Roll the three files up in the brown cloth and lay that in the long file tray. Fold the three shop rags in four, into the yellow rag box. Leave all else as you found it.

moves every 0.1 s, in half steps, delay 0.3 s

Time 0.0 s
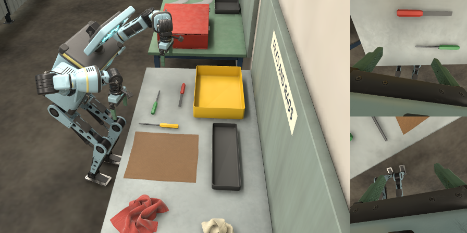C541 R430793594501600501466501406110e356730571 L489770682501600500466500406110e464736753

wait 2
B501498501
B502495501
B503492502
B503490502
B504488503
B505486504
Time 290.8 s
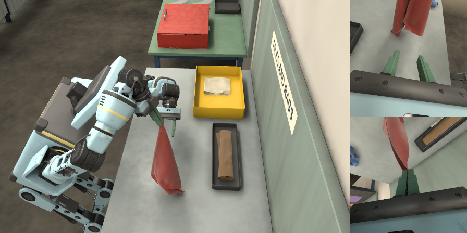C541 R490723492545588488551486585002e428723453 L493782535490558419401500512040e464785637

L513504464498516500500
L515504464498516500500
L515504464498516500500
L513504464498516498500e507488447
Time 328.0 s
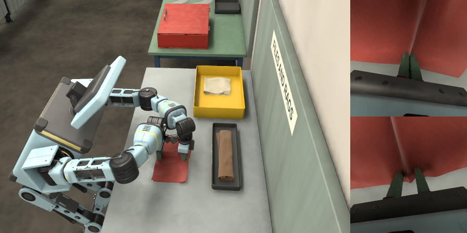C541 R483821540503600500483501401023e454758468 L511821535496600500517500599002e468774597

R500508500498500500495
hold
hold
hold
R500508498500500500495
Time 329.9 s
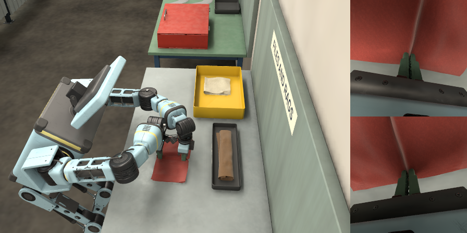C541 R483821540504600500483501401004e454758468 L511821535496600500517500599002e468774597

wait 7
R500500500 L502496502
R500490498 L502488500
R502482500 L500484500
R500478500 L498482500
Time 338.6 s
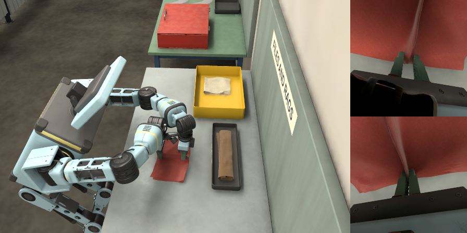C541 R483821540503600500483500402004e454758468 L511818535496600501517500599021e468773596

hold
L500500500500500500496
hold
hold
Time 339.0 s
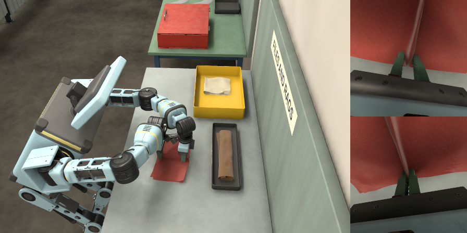C541 R483821540503600500483500402004e454758468 L511820535496600501517500599021e468774596

hold
L500500500500500500493
hold
hold
hold
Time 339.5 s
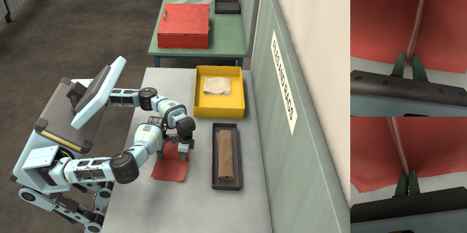C541 R483821540503600500483500402004e454758468 L511820535496600501517500599010e468774596

L502500502500500500497
L502500502500500500497
hold
L500502500500500500495
hold
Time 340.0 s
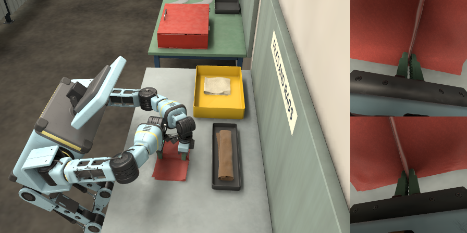C541 R483821540503600500483500402004e454758468 L511819535496600501517500599006e468774596

hold
hold
hold
hold
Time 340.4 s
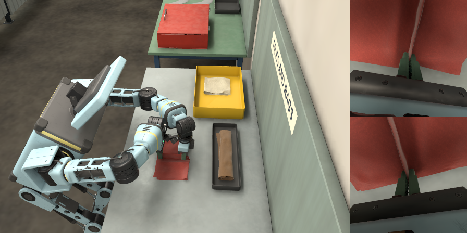C541 R483821540503600500483500402004e454758468 L511819535496600501517500599003e468774597

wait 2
R500486500 L500486500
R500468500 L500470500
R500456500 L500460500
R500456500 L500460498
R502454500e491470506 L500458500e492470492
R500452500e491470504 L500458500
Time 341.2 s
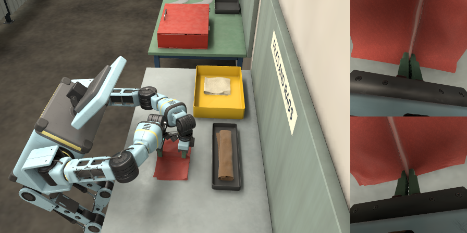C541 R483816540503600500483500401004e453756468 L511814535496600501517500599003e467771596

R500450498500496498500 L502452500500496500500
R500446498500494498500 L502448500500494502500
R502440498500494498500 L502444502500494502500
R502440498498492498500 L503442503500494502500
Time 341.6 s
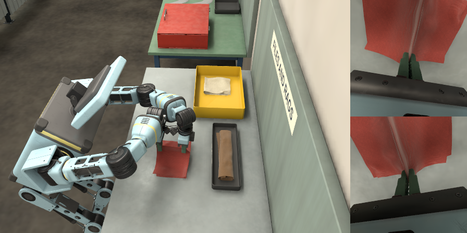C541 R483805540504600500484500401004e451750469 L511804535496600500516500599003e466765594

R502440498500492498500 L505442503500494502500
R501444496500494498500e486470503 L505446503500492502500
R503452493500494498500 L503456503500492502500
R503462495500490498500 L501464506500492500500
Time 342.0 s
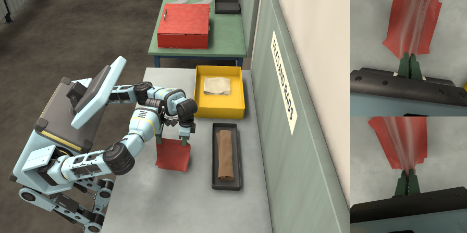C541 R484792539505600500489500401004e449745469 L512791536494600500511500599003e463758588

R503472495497480497500 L503472505500480498500e491474496
R505478495495470497500 L503478503498468498500
R507482494495464497500 L501480506495464497500
R507484494495464497500 L499484506495464497500
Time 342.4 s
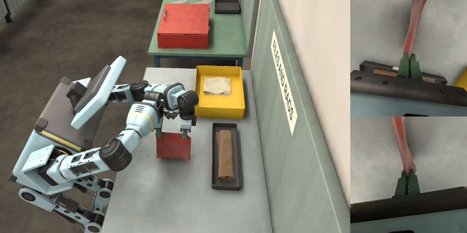C541 R484783538507600499499500400004e447741469 L512783536494600500501500600003e461753585

R508484492495464497500 L499484506497462497500
R508484490495464497500 L497484507497464497500
R510484490497464497500 L496484509495464495500
R512484491497464497500e497496495 L496486509495464497500
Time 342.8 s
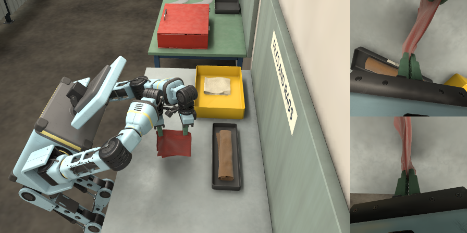C541 R486779536510599498526496403004e447741469 L512779538497600495473504596003e461751590

R512486491495466497500e495494495 L496486511495464497500e501484531
R512488489495464495500 L496486509497462497500
R514488489495464495500 L494488511497462497500
R516488488495464497500 L492490512495464497500
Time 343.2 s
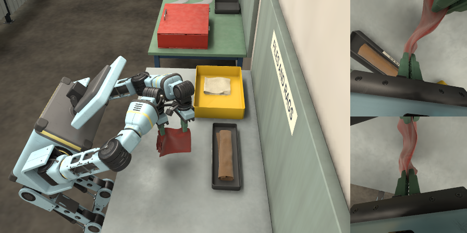C541 R488776534513599499551492414004e447740468 L512776540502600492448508585003e462749598

R518490488495464497500 L493490516495464497500
R518490488497464497500 L493490516495462497500
R517492486497464497500 L491492514495462497500
R517492486495464497500 L489492515497464497500
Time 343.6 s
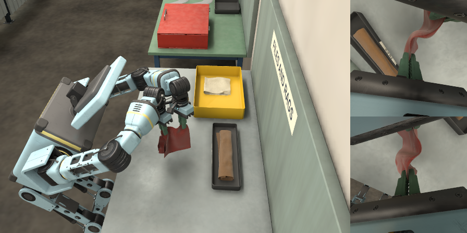C541 R492773532517599500572488432004e447741467 L510773543507599490427512567003e462747605

R519492485495464497500e498500492 L490492519497464497500
R519494485495464497500e498500492 L490494519495464497500
R521496485495464497500e498504490 L487496517495462497500
R521498485495464497500 L488496519495462497500
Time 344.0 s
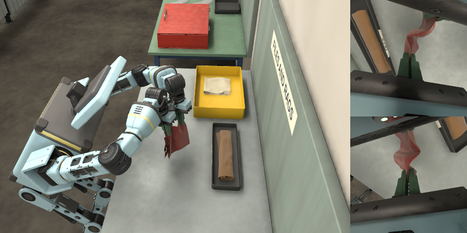C541 R495771528519598502588484454004e447742465 L508771546513599490412516544003e462746612

R523498483495464497500 L486498521497464497500e492488528
R521498485497466497500 L486498519498466498500e490488527
R512498491497478497500 L490498510498478498500
hold
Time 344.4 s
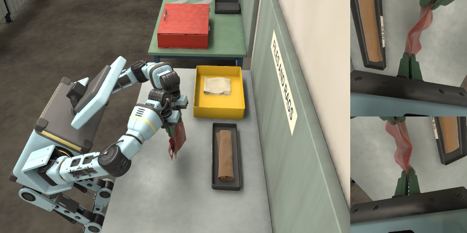C541 R500771525520598504596481481004e447743464 L506771550519598491403520517003e460744619

R500500498
hold
hold
hold
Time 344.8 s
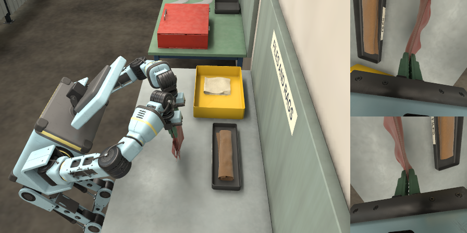C541 R502770524522598505597479490004e447744463 L504770552521598492402521507003e460743621

R500500500
hold
hold
hold
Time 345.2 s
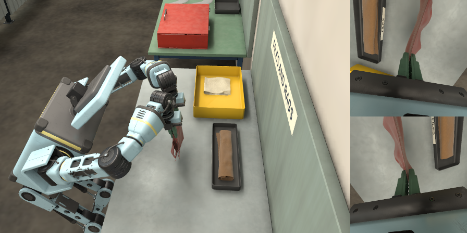C541 R502770524522598505597479490004e447744463 L504770552520598492402521507003e460743621

hold
hold
hold
hold
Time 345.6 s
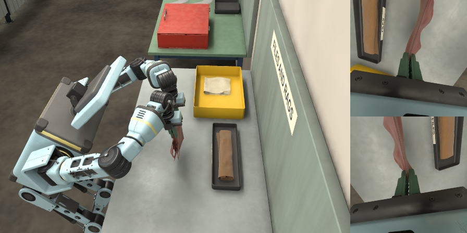C541 R502770524521598505597479490004e447744463 L504771552520598492402521507003e460743621

hold
hold
hold
hold
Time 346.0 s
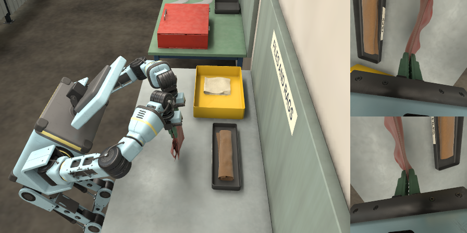C541 R502770524521598505597479490004e447744463 L504771552520598492402521507003e460743621

hold
R506486499500500498500 L506488501500500498500
R510474498501500496500 L510474500499500496500
R510470500501500494500 L510468500501498494500
R510470500499500494500 L510470500501498494500
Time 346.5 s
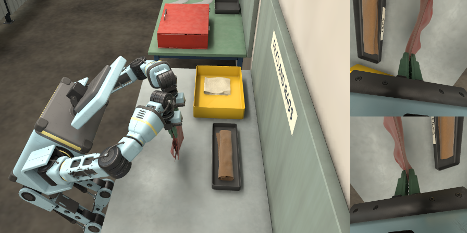C541 R502770524522598505597479490004e447743463 L504770552521598492403521507003e460743621

R510468500499500494500 L513470501501500494500
R512472499499500494500 L513472501499500494500
R508484498499500496500 L506482501499500496500
hold
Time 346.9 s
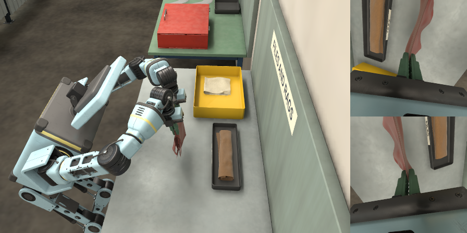C541 R504764523525597505596475490004e446741466 L507764552524597491403525507003e458740619

R500498498500500498500 L500500500
hold
hold
R500500500
